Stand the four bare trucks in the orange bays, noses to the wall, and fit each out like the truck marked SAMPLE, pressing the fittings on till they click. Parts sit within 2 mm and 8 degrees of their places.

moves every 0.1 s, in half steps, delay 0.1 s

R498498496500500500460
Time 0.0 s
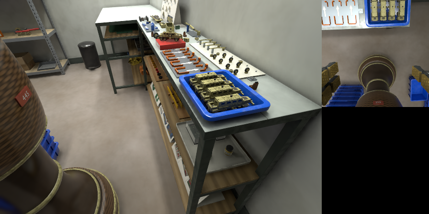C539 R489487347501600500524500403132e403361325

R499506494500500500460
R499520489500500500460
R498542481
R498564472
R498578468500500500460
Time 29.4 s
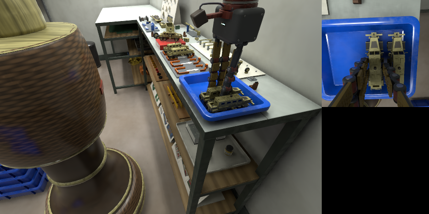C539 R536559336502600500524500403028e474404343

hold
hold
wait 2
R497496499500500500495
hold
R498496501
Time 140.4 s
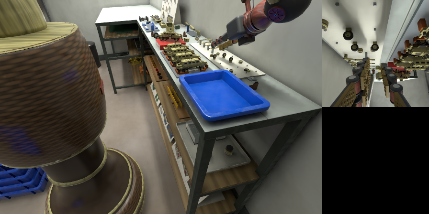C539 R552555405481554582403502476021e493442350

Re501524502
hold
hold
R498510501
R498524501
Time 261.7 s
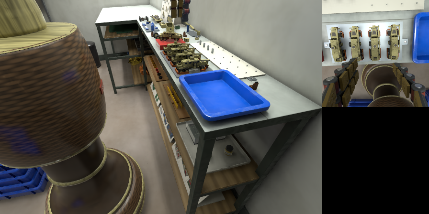C539 R513525399501600500523500403069e439387368

done
